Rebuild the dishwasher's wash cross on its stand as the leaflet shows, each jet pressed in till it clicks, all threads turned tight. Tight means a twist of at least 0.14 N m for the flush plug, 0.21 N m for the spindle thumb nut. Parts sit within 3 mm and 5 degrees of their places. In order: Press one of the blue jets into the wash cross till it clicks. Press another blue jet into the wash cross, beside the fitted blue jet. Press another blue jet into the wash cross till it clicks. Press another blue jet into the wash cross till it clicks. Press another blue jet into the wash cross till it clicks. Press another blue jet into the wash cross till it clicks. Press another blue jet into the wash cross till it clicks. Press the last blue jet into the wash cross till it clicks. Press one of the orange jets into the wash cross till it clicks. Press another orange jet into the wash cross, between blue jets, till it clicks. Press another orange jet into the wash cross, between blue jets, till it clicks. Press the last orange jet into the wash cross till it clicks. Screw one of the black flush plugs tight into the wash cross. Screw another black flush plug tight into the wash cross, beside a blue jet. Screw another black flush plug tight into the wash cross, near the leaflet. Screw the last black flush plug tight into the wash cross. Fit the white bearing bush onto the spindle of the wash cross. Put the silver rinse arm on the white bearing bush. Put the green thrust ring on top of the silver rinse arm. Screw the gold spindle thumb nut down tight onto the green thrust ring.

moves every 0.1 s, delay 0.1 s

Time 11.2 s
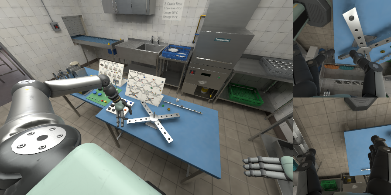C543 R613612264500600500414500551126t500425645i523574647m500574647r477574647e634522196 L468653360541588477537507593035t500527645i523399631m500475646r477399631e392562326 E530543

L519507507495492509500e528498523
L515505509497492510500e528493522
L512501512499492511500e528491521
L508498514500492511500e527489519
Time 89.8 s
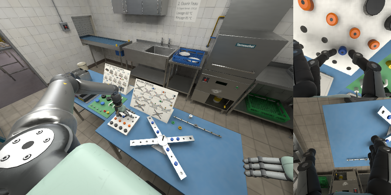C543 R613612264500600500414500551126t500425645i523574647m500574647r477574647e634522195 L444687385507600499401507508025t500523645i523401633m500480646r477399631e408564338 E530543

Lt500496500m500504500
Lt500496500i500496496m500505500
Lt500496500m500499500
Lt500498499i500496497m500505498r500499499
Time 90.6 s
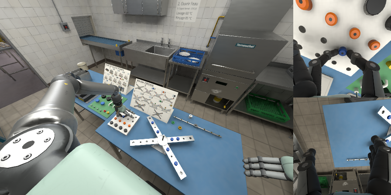C543 R613612264500600500414500551126t500425645i523574647m500574647r477574647e634522196 L444687385506600500400506508017t500519644i523402633m500485646r477402634e408565338 E530543

Li500506505r500506505
Lt500492498i500506504r500505504
L500499499
hold
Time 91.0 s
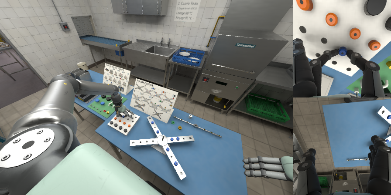C543 R613612264500600500414500551126t500425645i523574647m500574647r477574647e634522195 L444687385507600500401507508017t500519644i523410639m500485646r477409639e408565338 E530543

Li500504503r500501501
Li500505503
L500498499
L500493499i500501500
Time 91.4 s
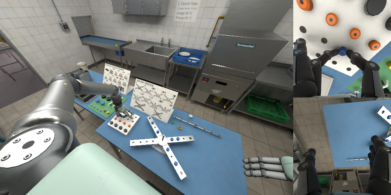C543 R613612264500600500414500551126t500425645i523574647m500574647r477574647e634522195 L444687385507600500401507508017t500519644i523415642m500485646r477412640e408565338 E530543

L500485499i500501500
L502475497500501500500i500502501
L506470492500503500500i500504502
L522476478500509500500
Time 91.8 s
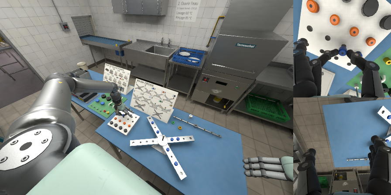C543 R613612264500600500414500551126t500425645i523574647m500574647r477574647e634522195 L445679384507600500401507509017t500519644i523417643m500485646r477411640e405562336 E530543

L537485465500514500500e503491503
L544489459500516500500i500502501
L545491458500517500500
L546492457499518500500
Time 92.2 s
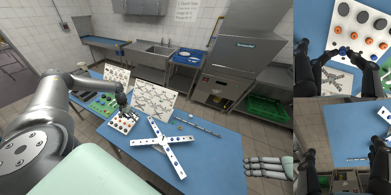C543 R613612264500600500414500551126t500425645i523574647m500574647r477574647e634522196 L461672370507600498405507529017t500519644i523419644m500485646r477411640e404558336 E530543

L545492457499517500500
L545492456500517500500e529496515
L544491457500517500500e535496516
L545491458500518500500
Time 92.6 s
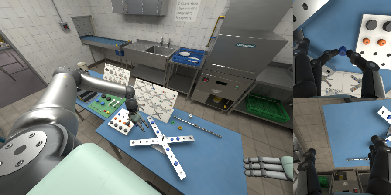C543 R613612264500600500414500551126t500425645i523574647m500574647r477574647e634523195 L481669351506600497416507554017t500519644i523420644m500485646r477411640e413557341 E530543

L545492458499518500500
L544492458499517500500
L541492460500516500500e549501510
L533493467500513500500e543499507
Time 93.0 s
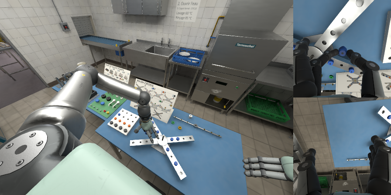C543 R613612264500600500414500551126t500425645i523574647m500574647r477574647e634523196 L500666333504600495433507574017t500519644i523420644m500485646r477411640e431558348 E530543

L524495476500509499500e531498504
L511498486499505499500e517500501
L503498496e506500500
Le500500500
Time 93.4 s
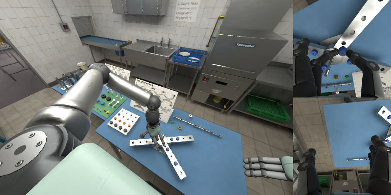C543 R612612264500600500414500551126t500425645i523574647m500574647r477574647e633522196 L509664325504600494442507581017t500519644i523420644m500485646r477411640e444557350 E530543

L498499500500500500500
L499499500
L500501499
L500509499
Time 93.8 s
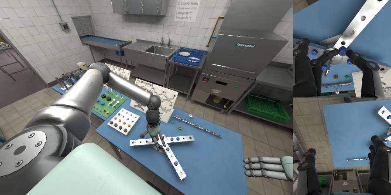C543 R613612264500600500414500551126t500425645i523574647m500574647r477574647e633522195 L510664325504600494442507581017t500519644i523420644m500485646r477411640e445557350 E530543

L499517500501500500500
L498518500
L498515499
L499512499
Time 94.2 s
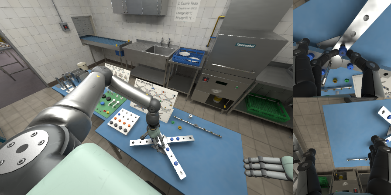C543 R613612264500600500414500551126t500425645i523574647m500574647r477574647e633522195 L509671325504600495442507581017t500519644i523420644m500485646r477411640e446560350 E530543

L499510499
L499505500
hold
hold
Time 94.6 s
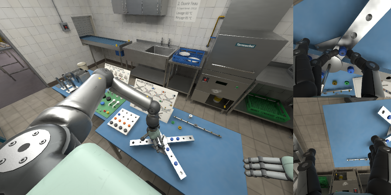C543 R613612264500600500414500551126t500425645i523574647m500574647r477574647e633522196 L510674325504600495442507581017t500519644i523420644m500485646r477411640e447563350 E530543

L497501500t500489496m500517493r500499499
L496502500t500480491i500499499m500529485r500498498
L496504500499500500500t500473486m500539476r500499499
L497505500t500473486i500501500m500540475r500503502
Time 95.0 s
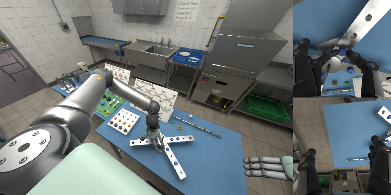C543 R613612264500600500414500551126t500425645i523574647m500574647r477574647e633522196 L509674325504600494443507581015t500518644i523420644m500485646r477411639e446563349 E530543

L497506500r500506504
L497507500i500502501r500505503
L497509500r500502501
L497510500
